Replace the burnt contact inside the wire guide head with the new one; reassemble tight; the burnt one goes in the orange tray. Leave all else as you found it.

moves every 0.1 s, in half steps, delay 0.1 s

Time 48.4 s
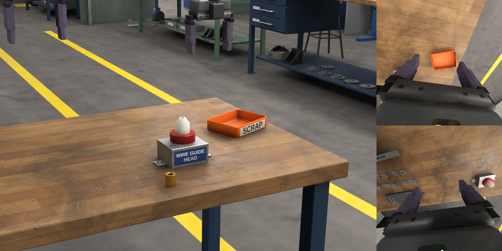C518 R424555564500600500588500547094e402511651 L515574635500600500588500547094e502518725

hold
B502499504
B507498513
B515496526
B522494540
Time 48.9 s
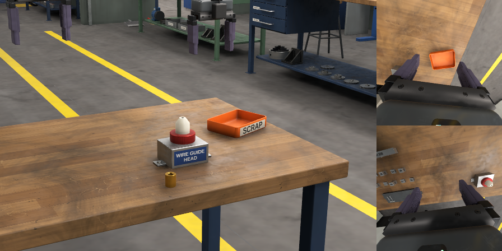C518 R431555561500600500586500550094e406511646 L519574635500600500586500550094e502518724

B528492551
B534490560
B538490566
B540490571
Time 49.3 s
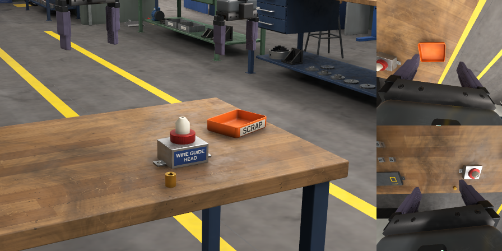C518 R464555547500600500576500565094e424511627 L537574636500600500576500565094e505518721

B541490574
B541489574
B539489570
B537490565
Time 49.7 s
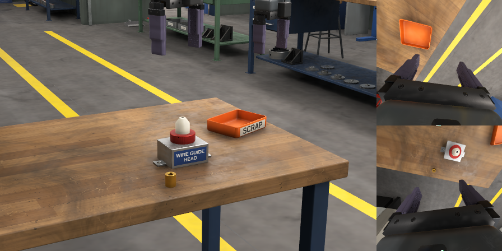C518 R508555538500600500560500580094e451511607 L560574642500600500560500580094e509518717

B533492558
B527493549
B520494538
B513496525
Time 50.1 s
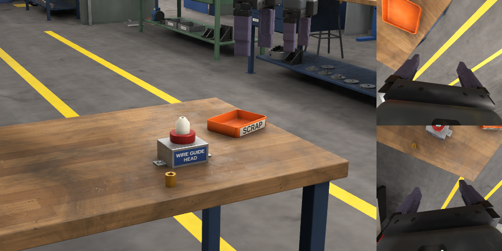C518 R539555539500600500547500589094e472511598 L574574649500600500546500589094e513518716

B506498512
hold
hold
hold
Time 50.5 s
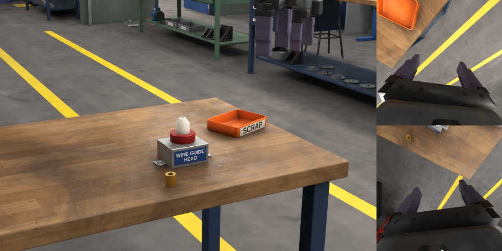C518 R543555539500600500545500589094e475511597 L575574650500600500545500590094e513518715

hold
hold
R486512509500512500477
R470524518500526500500
R451540530500540500500
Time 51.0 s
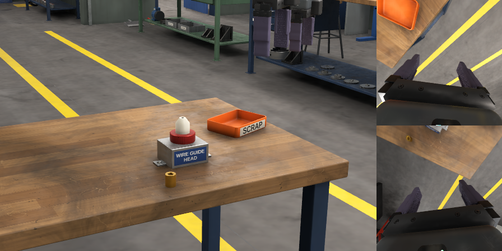C518 R541557541500600500551500586094e472513600 L576574650500600500545500590094e513518715

R440548536500552500500
R431554541500558500500
R431556541500560500500
R432556543500560500500
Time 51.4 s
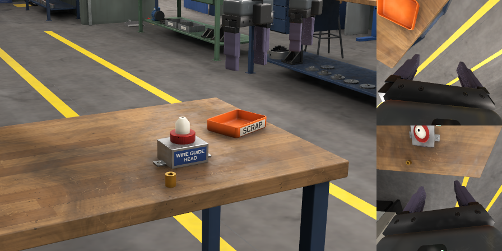C518 R528567549500600500580500560071e457518609 L576574650500600500545500590094e513518715

R430556544500560500500
R429556542500560500500
R431554541500560500500
R435552540500558500500
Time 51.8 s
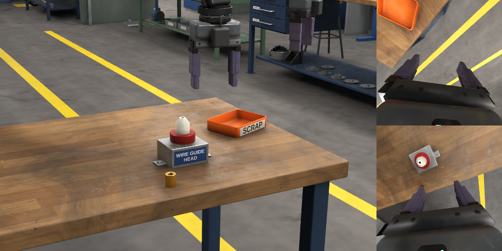C518 R512580558500600500598500517071e443520620 L576574650500600500545500590094e513518715

R438550537500552500500
R454538527500540500500
R470524518500528500500
R486512509500514500500
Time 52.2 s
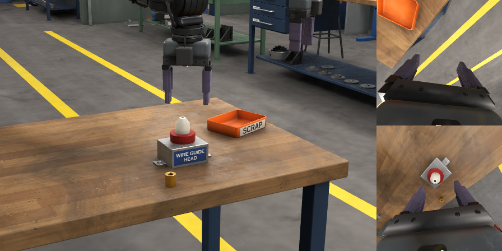C518 R501589565500600500598500481071e437519629 L575574650500600500545500590094e513518715

R495504504
hold
hold
R500520500501518502500
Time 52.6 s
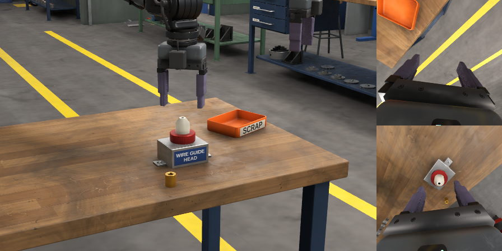C518 R499590566500600500598500478071e437519629 L576574650500600500545500590094e513518715

R502538499501538502500
R503540501500546500500
R501536502499548498500
R500534500500548500500
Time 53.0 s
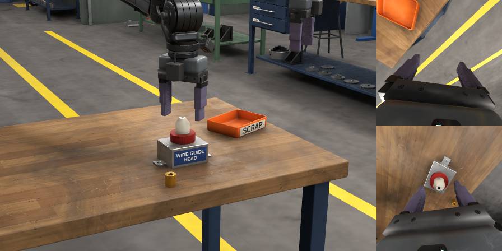C518 R500599566500600500585500448071e442519631 L576574650500600500545500590094e513518716

R500532500500548500500
R502530499498550501500
R501530502500548500500
R500528500500542500500e524498503
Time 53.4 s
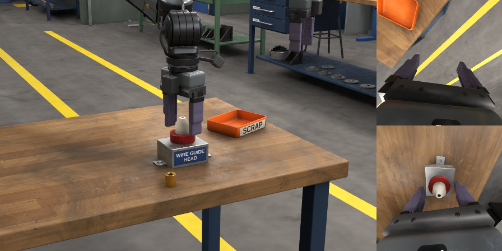C518 R500606566500600500560500420071e450519633 L576574650500600500545500590094e513518716

R500524500500536500460e510500497
R497514499500520500460
R500504500500506500460
hold
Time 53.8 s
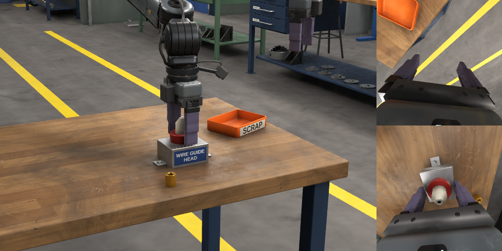C518 R499609566500600500545500411069e452518632 L576574650500600500545500590094e513518715

R500500500498500501460
R500500500500500500460
R500500500500500500490
R500500500500500500490
R500500500500500500490
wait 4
R499498498500470500500
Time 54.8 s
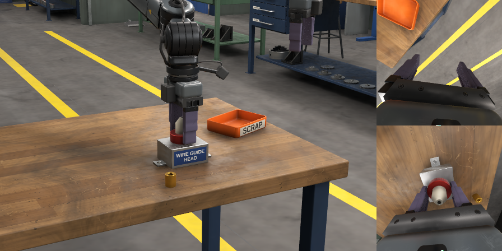C518 R500609566500600500545500411055e452518632 L576574650500600500545500590094e513518715

R499498498500438500500
R499498498500414500500
R499498498500398500500
R499498498500388500500
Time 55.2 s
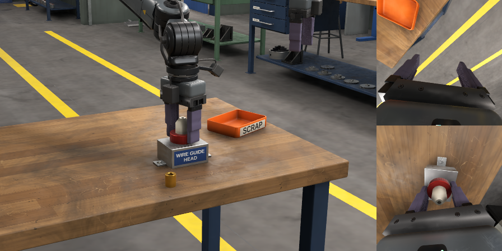C518 R500609566500600500583500444055e444519629 L576574650500600500545500590094e513518715

R501498497500386500500
R501498497500386500500
R501498497499386498500
R501498497499386498500e466498452
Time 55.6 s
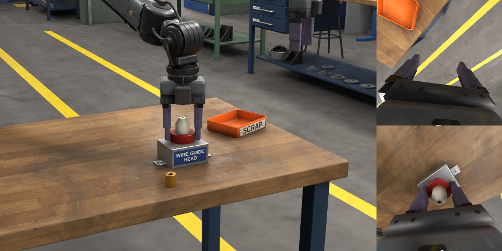C518 R499609567500600501597500526055e437519621 L575574650500600500545500590094e513518715

R501498497499386498500
R501498497499386498500
R504498499499386498500
R504498499500386500500
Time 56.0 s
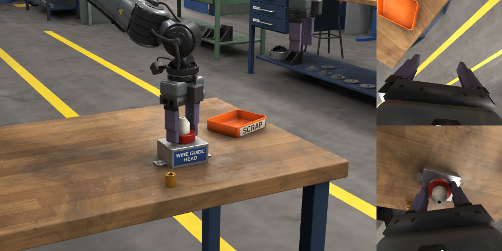C518 R499609566500600500543500590055e431518609 L576574650500600500545500590094e513518715

R504498499500386500500
R504498499499386498500
R504498499499386498500
R504498501500386500500
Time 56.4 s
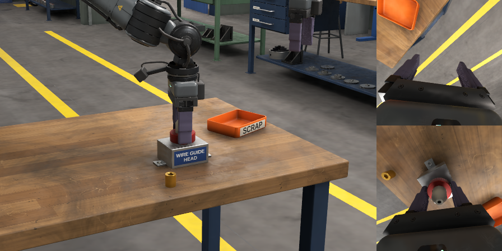C518 R499609566500600500459500591055e428514593 L575574650500600500545500590094e513518715

R503498501500386500500
R503498501500386500500
R503498501500388500500e511470442
R503498501500388500500
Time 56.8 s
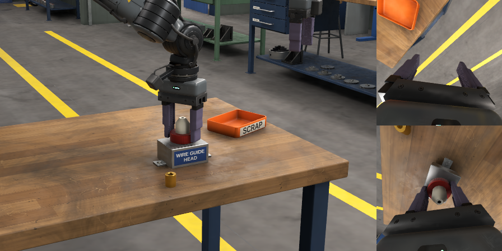C518 R499609566500600500404500528055e430507578 L575574650500600500545500590094e513518715

R503498501500388500500
R501498502500388500500
R501498502500388500500e517476461
R501498502501388502500
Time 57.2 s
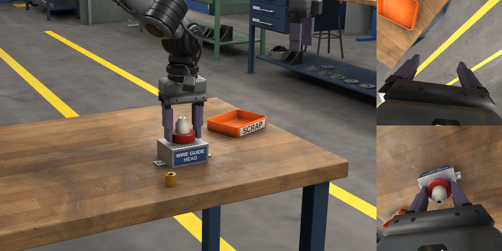C518 R500609566500600500416500446055e433501567 L576574650500600500545500590094e513517716

R501498502501388502500
R500498500500388500500
R500498500500388500500
R500498500500388500500
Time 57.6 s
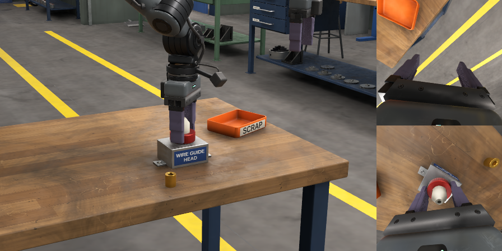C518 R500609566500600500487500401055e438495560 L576574650500600500545500590094e513518716

R500500500500392500500e517482480
R500500500500406500500
R499500498500428500500
R499500498500460500500
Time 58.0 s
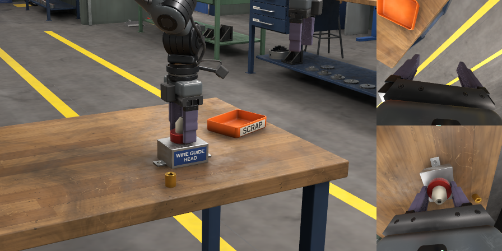C518 R500609566500600500558500419055e441492556 L576574650500600500545500590094e513518716

hold
hold
R499500498500500500510
R499500498500500500508
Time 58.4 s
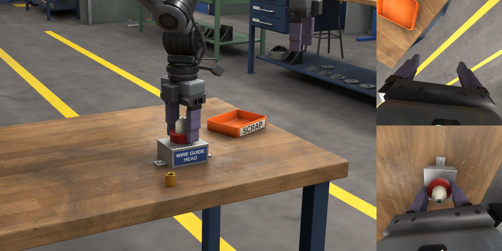C518 R500609566500600500567500426055e441491556 L576574650500600500545500590094e513518715

hold
hold
R501500502500506500500
R501500502500530500500
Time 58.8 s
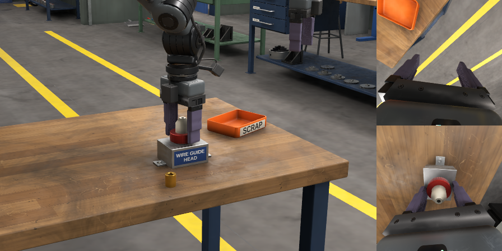C518 R499609566500600500566500425063e441491556 L576574650500600500545500590094e513518715

R501500502500558500500
R500500500500588500500
R500500500500608500500
R498500501501614502500e478526528
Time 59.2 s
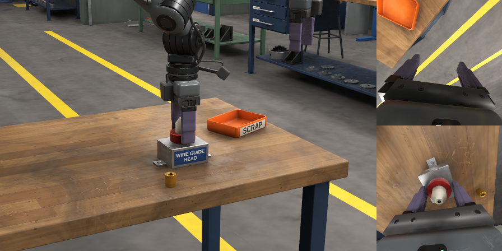C518 R500608566500600500510500400063e438494559 L576574650500600500545500590094e513518715

R500500500500616500500
R500500500500616500500
R500500500500616500500
R500500500500616500500e480528542
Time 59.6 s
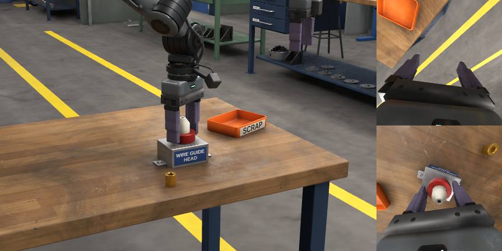C518 R500608566500600500429500430063e434500566 L576574650500600500545500590094e513518715

R500500500500616500500
R501502502500616500500
R502500499498616501500
R500500500498616501500e487534559
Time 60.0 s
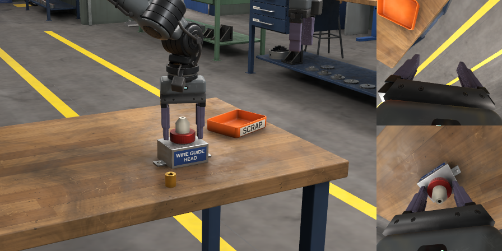C518 R500608566500600500401500512063e430507576 L576574650500600500545500590094e513517715

R500500500500614500500
R500500500500614500500
R502500499500616500500
R501500502500616500500e503528581
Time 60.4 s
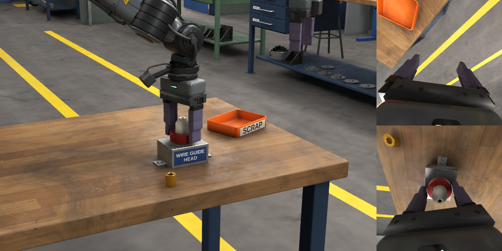C518 R500608566500600500446500584063e429513591 L576574650500600500545500590094e513518715

R498500501500616500500
R500500500498616501500
R502500499498614501500
R502500499500614500500
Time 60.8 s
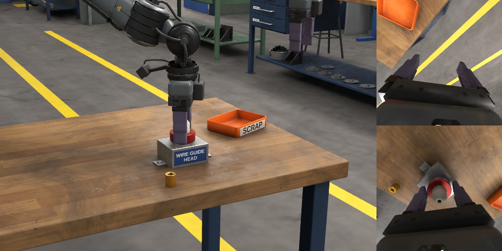C518 R500608566500600500532500595063e431518608 L576574650500600500545500590094e513518715

R500500500500614500500
R500500500498614501500
R500500500498614501500
R502500499498616501500
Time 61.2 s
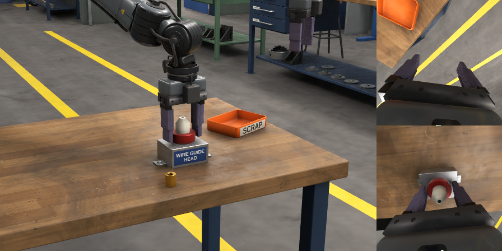C518 R499609566500600500594500535063e436519621 L576574650500600500545500590094e513518715

R504500499500616500500
R502500499500614500500
R500500500498610501500
R499500498498594501500
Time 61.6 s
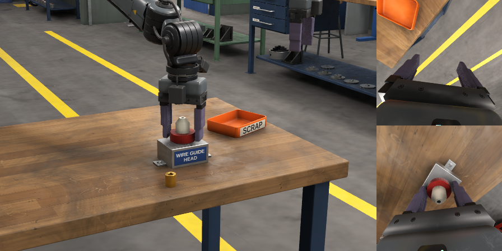C518 R500609566500600500587500450063e444519629 L576574650500600500545500590094e513518715

R500500500500572500460
R499498498501540502460
R500500500499512503460
hold
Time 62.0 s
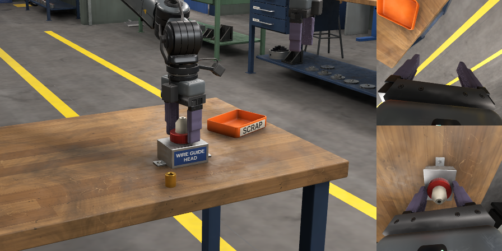C518 R500608566500600500564500423063e448519631 L576574650500600500545500590094e513518715

hold
R500500500500500500490
R500500500500494500490
R500500500500470500490
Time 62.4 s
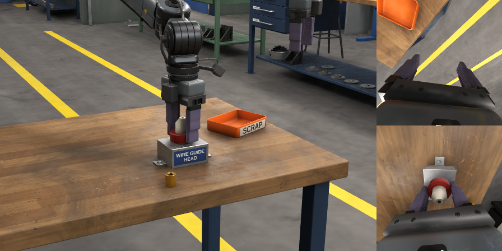C518 R500609566500600500565500424055e448519631 L576574650500600500545500590094e513518715

R500500500500440500500
R500500500500412500500
R501500497500394500500
R501500497500386500500e459500463
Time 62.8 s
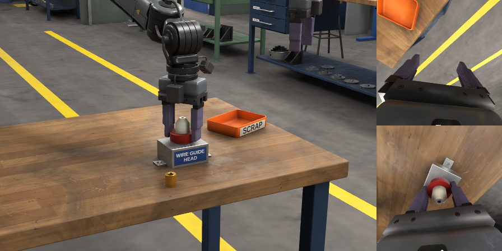C518 R499609566500600500597500476055e441519627 L575574650500600500545500590094e513518715

R501500497500382500500
R502500499500382500500
R502500499500384500500
R502500499500382500500
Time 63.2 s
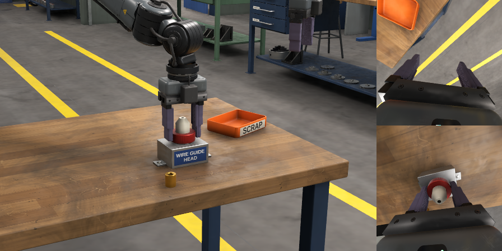C518 R499608566500600500580500560055e434519617 L575574650500600500545500590094e513518715

R502500499500382500500
R502500499500382500500
R502500499500384500500
R502500499500384500500
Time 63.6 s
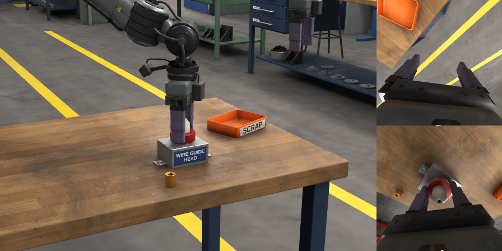C518 R499608566500600500503500600055e430517604 L575574650500600500545500590094e513518715

R502500499500382500500
R502500499500382500500
R503500501500382500500
R503500501500384500500
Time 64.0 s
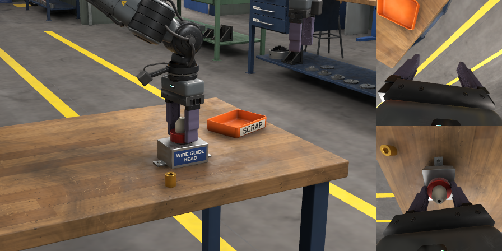C518 R499608566500600500424500565055e428511586 L575574650500600500545500590094e513518715

R503500501500384500500
R503500501500384500500
R503500501500384500500
R501500502500384500500e517472455
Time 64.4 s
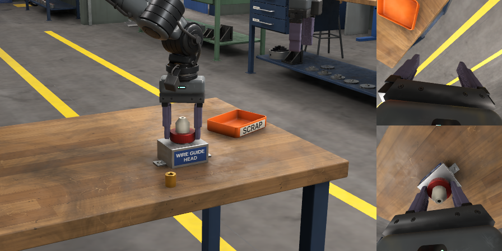C518 R499608566500600500402500482055e431504572 L575574650500600500545500590094e513518715

R501500502500384500500
R501500502500384500500
R500500500501384502500
R500500500501386502500e520478470
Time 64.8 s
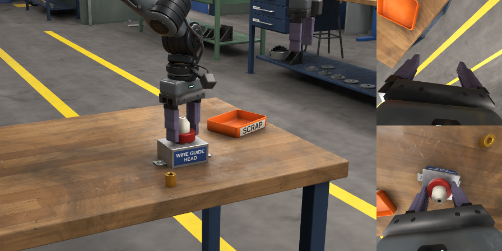C518 R500608566500600500452500412055e435498563 L576574650500600500545500590094e513517715

R500500500500384500500
R500500500500384500500
R500500500500386500500
R500500500500404500500
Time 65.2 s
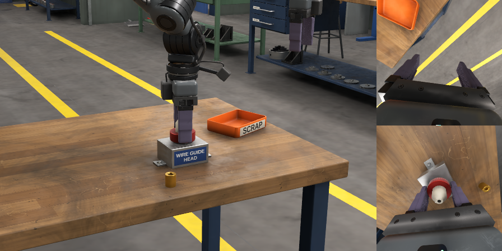C518 R500608566500600500537500407055e440493557 L576574650500600500545500590094e513518716

R500500500500426500500
R500500500500460500500
R500500500500486500500
hold
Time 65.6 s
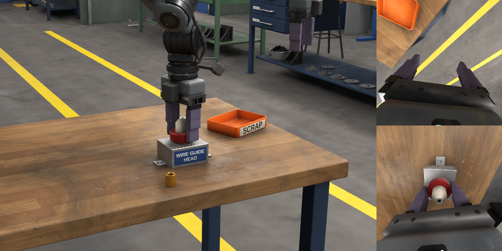C518 R500608566500600500567500426055e442491555 L576574650500600500545500590094e513518715

hold
R500500500500502500510
R500500500500500500508
R500500500500500500500
hold
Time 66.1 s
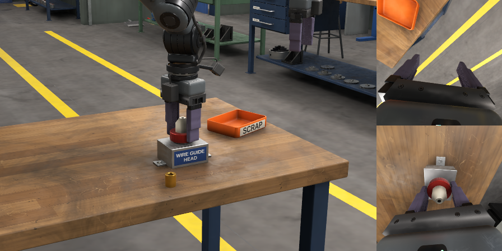C518 R499608566500600500567500426065e442491555 L576574650500600500545500590094e513518715

R500500500500506500500
R500500500500530500500
R500500500500558500500
R500500500500588500500e479520519
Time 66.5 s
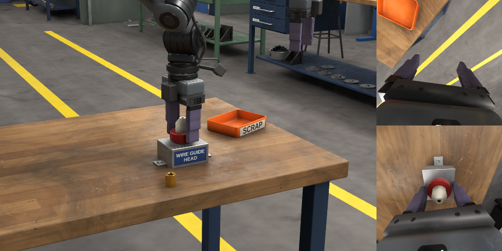C518 R500608566500600500548500412063e441492556 L576574650500600500545500590094e513518715

R500500500500608500500
R498500501500614500500
R502500499500616500500
R500500500500616500500
